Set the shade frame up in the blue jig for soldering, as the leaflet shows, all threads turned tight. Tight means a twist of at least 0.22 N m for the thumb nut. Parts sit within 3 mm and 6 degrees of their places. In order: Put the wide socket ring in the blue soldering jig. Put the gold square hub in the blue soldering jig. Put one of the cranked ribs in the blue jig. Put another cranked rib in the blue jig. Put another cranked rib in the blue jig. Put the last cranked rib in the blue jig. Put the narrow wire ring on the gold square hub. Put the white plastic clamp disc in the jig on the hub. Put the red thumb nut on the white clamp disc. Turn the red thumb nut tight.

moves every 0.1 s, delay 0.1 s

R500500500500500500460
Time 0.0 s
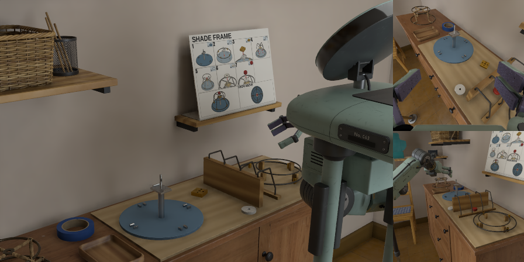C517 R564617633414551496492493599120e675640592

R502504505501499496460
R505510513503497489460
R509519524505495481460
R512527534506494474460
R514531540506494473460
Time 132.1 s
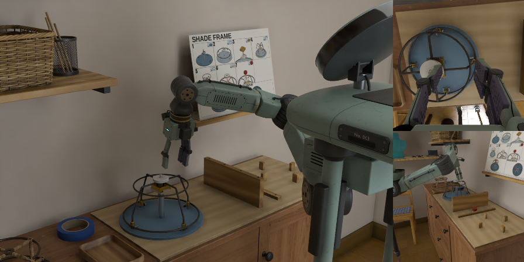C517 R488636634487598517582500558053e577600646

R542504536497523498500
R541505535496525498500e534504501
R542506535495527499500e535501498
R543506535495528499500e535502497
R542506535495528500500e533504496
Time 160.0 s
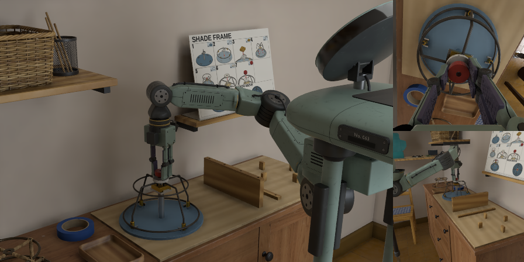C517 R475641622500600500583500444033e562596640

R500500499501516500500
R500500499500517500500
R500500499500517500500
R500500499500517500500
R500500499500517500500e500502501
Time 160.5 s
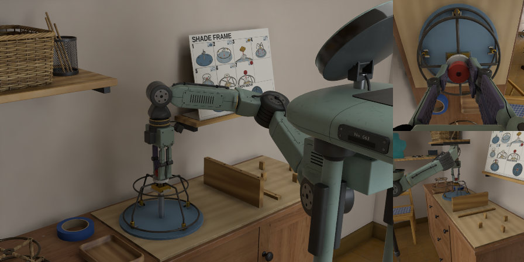C517 R475641622501600500561500421033e562596640

R500500499500517500500e499507503
R500500499500516500500
R500500499500516500500
R500500499500517500500
R500500499501517500500
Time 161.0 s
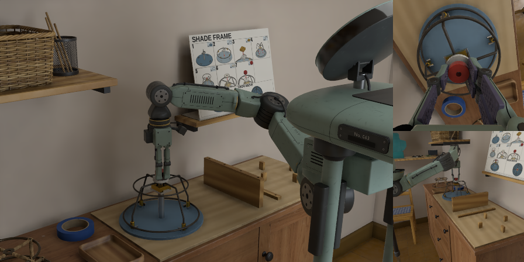C517 R475641622501600500533500406033e562597641

R500500499501516500500
R500500499501517500500
R500500499501517500500
R500500499501516500500e499506502
R500500499501517500500
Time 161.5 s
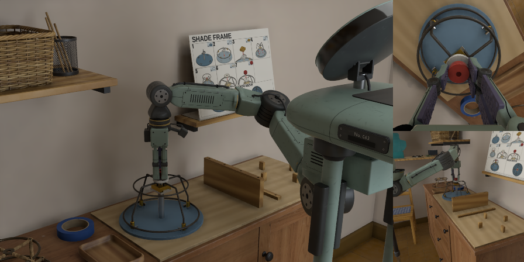C517 R475641622500600500501500400033e562595640

R500500499501517500500
R500500499501517500500
R500500499501517500500
R500500499501519500500
R500500499501531500500e499503501
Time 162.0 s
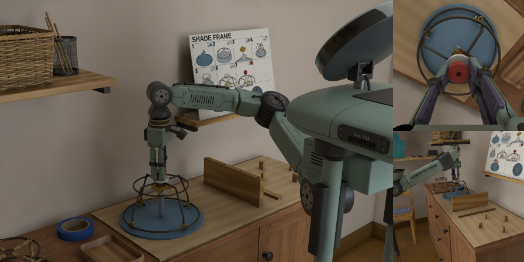C517 R475641622500600500469500405033e562596640

R500500499501543500500
R500500499501550500500e500499500
R500500499501552500500e499498499
R500500499501550500500
R500500499501550500500e498504501
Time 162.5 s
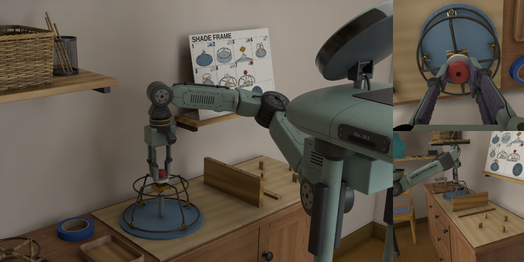C517 R475641622500600500410500455033e562596641

R500500499501551500500
R499500499500551500500e499499499
R499500499500551500500e499499499
R500500499500547500500
R500500500500531500500
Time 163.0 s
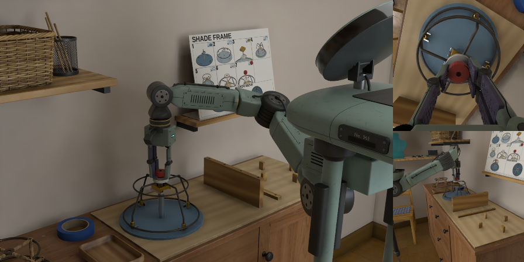C517 R475641622500600500412500547033e562596640

hold
hold
R500500499500500500500
hold
R500500499500500500512
hold
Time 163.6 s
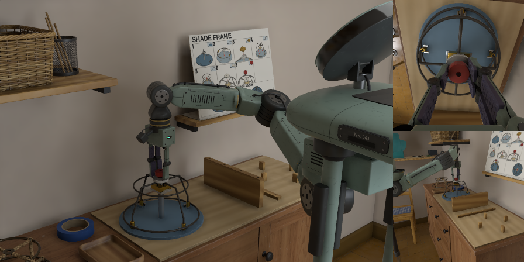C517 R475641622500600500428500569033e562595640

hold
hold
R500500501500496500500
R500500501500479500500
R499500500500460500500e496510504
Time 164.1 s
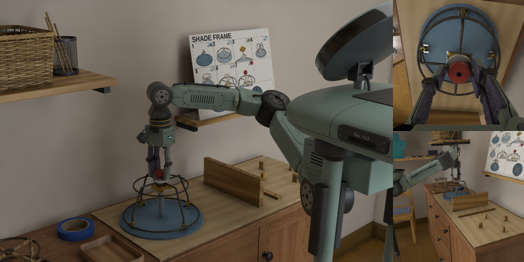C517 R475641621500600500423500564045e562595640

R500501500500451499500
R500500500500449500500
R500500500500449500500e496512503
R500500500500449500500
R500500500500449500500e496510502
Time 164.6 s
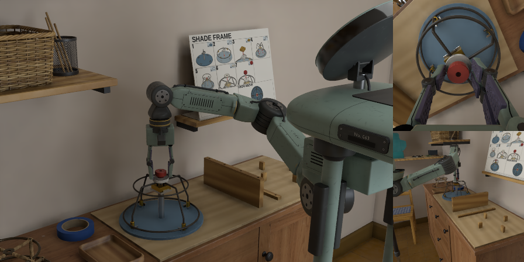C517 R475641622500600500403500477045e560602643

R500501500500448499500
R500500500501448499500e498502500
R500500500500450500500e501495499
R500500500500450500500
R500500500500449500500e500499500
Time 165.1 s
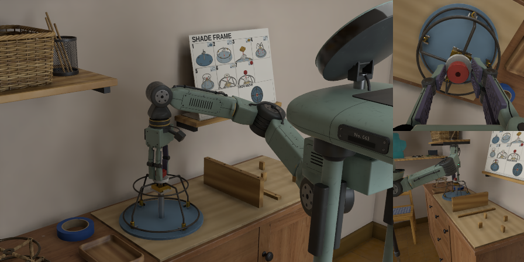C517 R475641621500600500464500407045e559605643

R500501500500449500500e502495499
R500500500500449500500
R500500500500448500500e498504501
R500500500500449500500e502495499
R501500500500448500500e500496499
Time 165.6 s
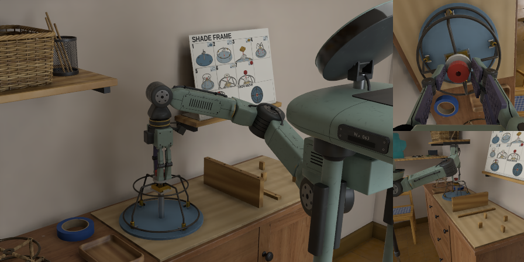C517 R475641621500600500556500417045e559606643

R500500500500448500500e499502500
R499500500500448500500e500497499
R500500500500450500500e500499500
R500499500500449500500
R500500500500448500500e501499500
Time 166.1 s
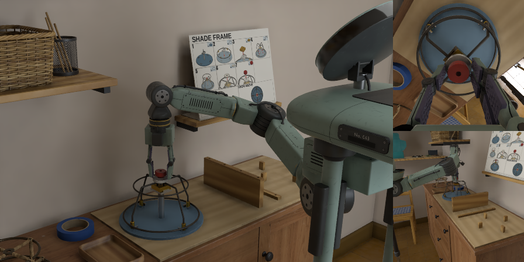C517 R475641621500600500600500499045e559605643

R500501500500449500500e502494499
R501499500500448500500
R500500500500449500500e499501500
R499501500500449499500e501495498
R500499500500450500500e499501500
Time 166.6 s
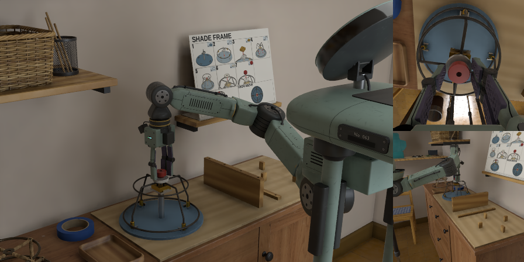C517 R475641622500600500557500582045e559606643

R500500500500452500500
R500501501500469500500
hold
hold
R500500499500500500460
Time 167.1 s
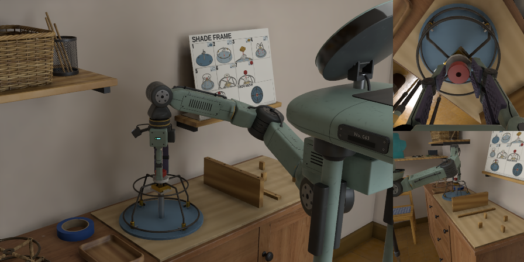C517 R475641622500600500505500600045e558608644

R500500500500500500460
R500500500500500500460e501496499
R500500500500501500462
hold
R500500500500500500500
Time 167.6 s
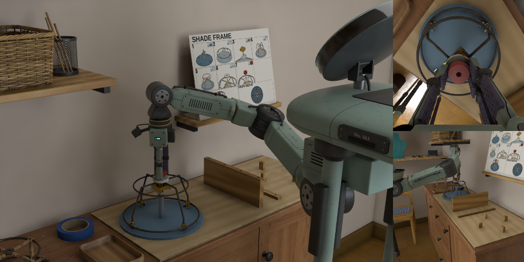C517 R475641622500600500505500600034e558607643

hold
hold
hold
hold
R500500500500522500500
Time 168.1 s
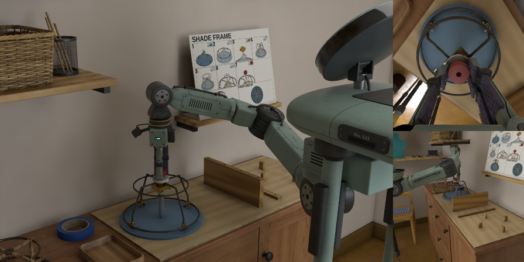C517 R475641622500600500505500600033e558607643

R500500500500543500500e503491498
R500500500500550500500
R501500500500551500500e504487497
R501500499500551500500
R501500499500552500500e505486496
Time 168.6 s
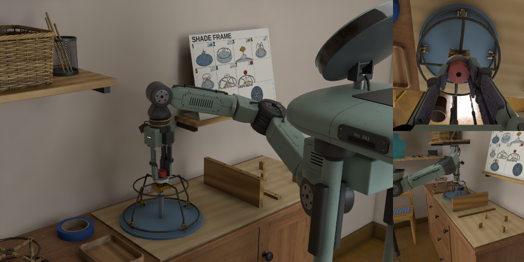C517 R475641622500600500575500566033e560603643

R500500499500551500500
R500500499500550500500e505487496
R500500499501551500500
R500500499501553500500e501498499
R500500499500551500500
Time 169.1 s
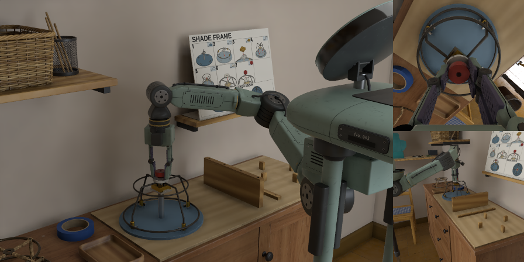C517 R475641622500600500597500475033e562596640

R500500499500548501500
R500500499500538501500e500503502
R500500499500524501500
R500500499500518501500
R500500499500516501500
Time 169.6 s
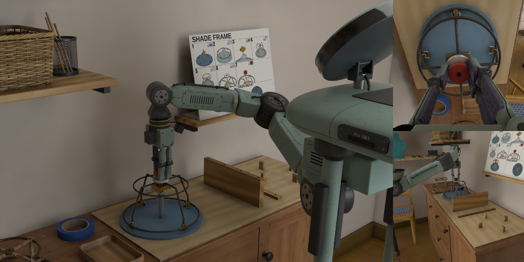C517 R475641622501600500558500419033e562597641

R500500499500517501500
R500500499500517501500
R500500499500516500500e500501500
R500500499501516500500e498506502
R499500499501517500500
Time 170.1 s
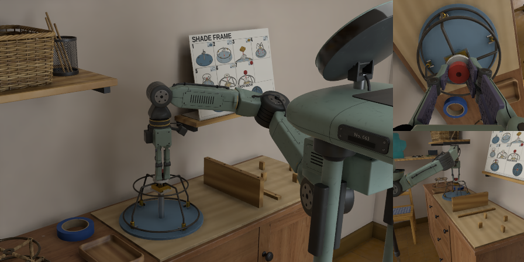C517 R475641622501600500530500405033e562596640

R499500499501517500500
R499500499501517500500
R500500499501519500500
R500500499501531500500e501499500
R499500499501544500500
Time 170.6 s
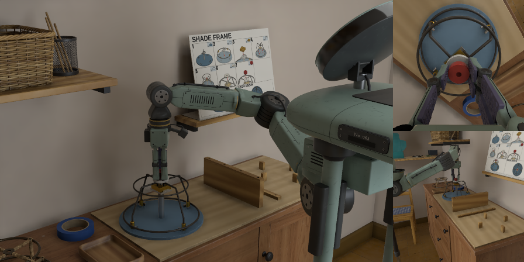C517 R475641622501600500494500400033e562596641

R499500499501550500500e500498499
R499500499501549500500e499504501
R499500499501536500500
R499500499501524500500
R499500499501518500500
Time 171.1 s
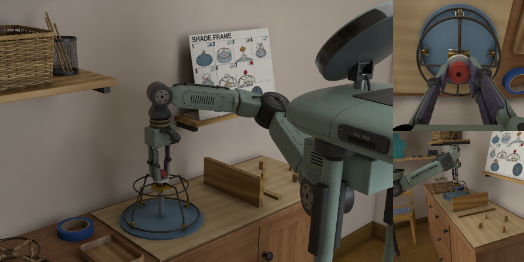C517 R475641622500600499425500434033e562597641

R499500499501517500500
R499500499501517500500
R499500500501519500500e498503501
R499500500501531500500
R499500500501544500500e499499499
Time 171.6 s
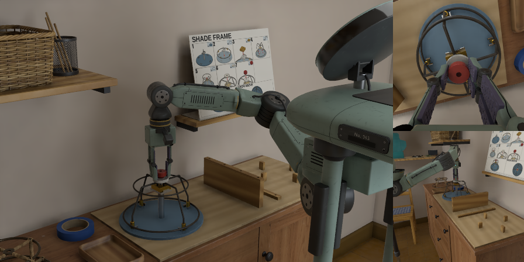C517 R475641622500600500406500466033e562596641

R499500500501550500500e498504501
R499500500500552500500
R499500500500551500500
R499500500500547500500e500498499
R500500500500530500500
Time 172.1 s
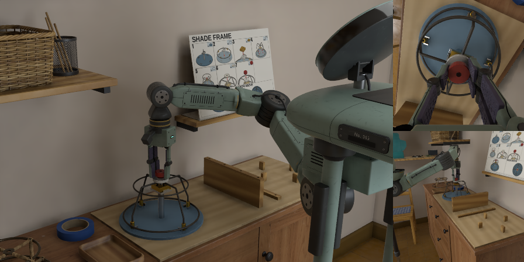C517 R475641621500600500417500555033e562595640

hold
hold
hold
R500500500500500500512
hold
hold
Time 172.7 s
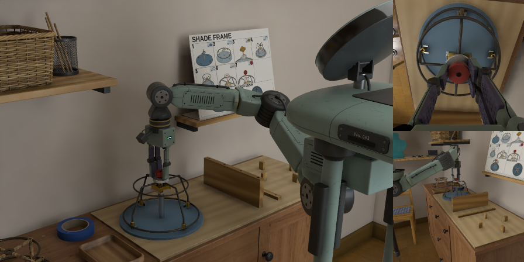C517 R475641621500600500428500569033e562596640

hold
hold
hold
R500500500500488500500
R500500500500468500500
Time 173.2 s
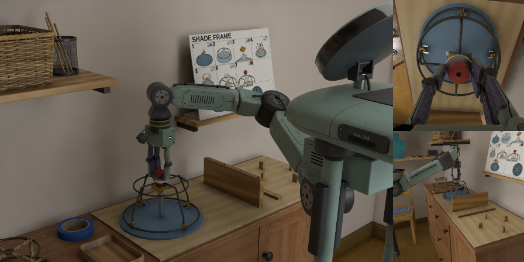C517 R475641621500600500428500569045e562596640

R500500500500454500500
R500500500500448500500
R500500500500448499500e495512503
R500501500500448499500
R499500500500449500500
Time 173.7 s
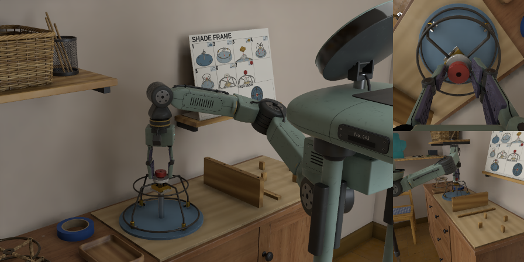C517 R475641622500600500400500496045e560603643

R500501500500448500500e498509502
R500500500501448500500e502495499
R500500500501449500500e501496499
R500500500500449500500e499502500
R500500500500448500500e501497499
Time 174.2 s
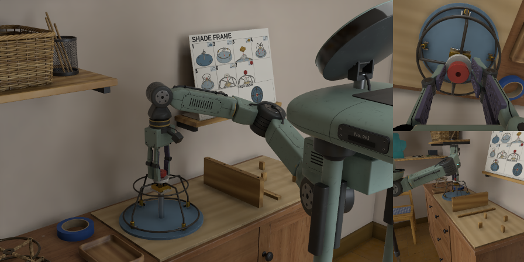C517 R475641621500600501446501416045e559605643

R500500500500449500500e500496499
R500499500500449499500
R500500500500449499500e499500500
R500501500500449500500e501495499
R501500500500449500500
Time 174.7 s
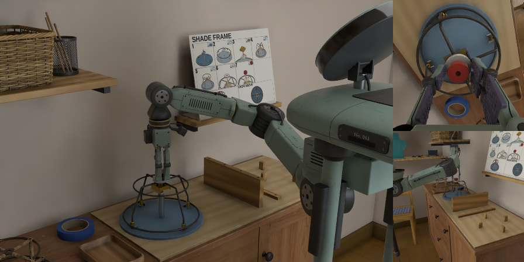C517 R475641621501600500540500408045e559605643

R500500500500449500500e500504501
R499500500500448500500e501496499
R500499500500448500500e500499500
R500500500500448500500e500500500
R500501500500449500500e501496499
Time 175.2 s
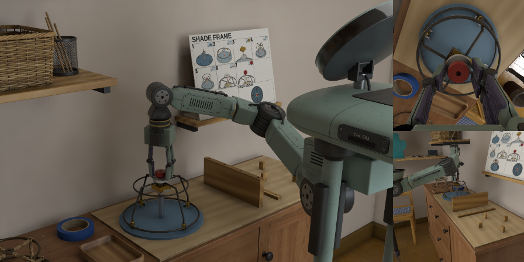C517 R475641621500600500598500481045e559605643

R500500500500449500500e500500500
R500499500500449500500e498505501
R500500500500449499500e500498499
R500501500500449499500e500498499
R500500500500449500500
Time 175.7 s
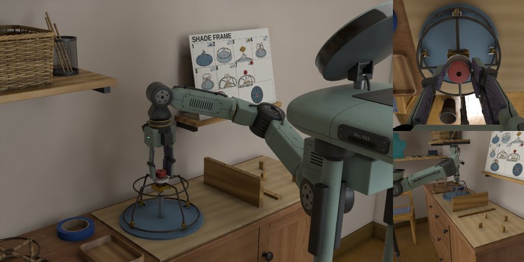C517 R475641621500600500571499570045e559605643

R500500500500449500500e496509502
R500500500500460500500
R500499500500481500500
R500500500
hold
